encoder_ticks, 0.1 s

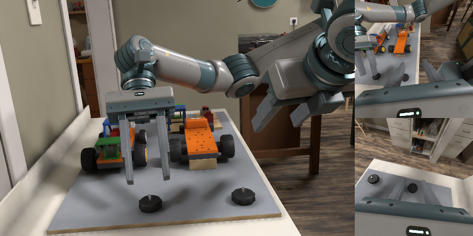R joints 65 10 -43 63 -101 82 -48, 768 44 77, 6 69 -72, 100 -8 0, 52. L joints 95 53 -98 116 -58 43 -42, 540 79 155, -1 -77 -64, -100 1 0, 61. Torso joints 614. Camera 813 598 343, -18 -94 -29, -98 21 -7
2786,2161,1563,2761,896,2978,1499,52,3133,2646,933,3367,1392,2536,1566,61,614

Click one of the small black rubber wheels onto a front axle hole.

2786,2163,1563,2758,898,2979,1496,52,3134,2644,932,3367,1390,2534,1568,61,614
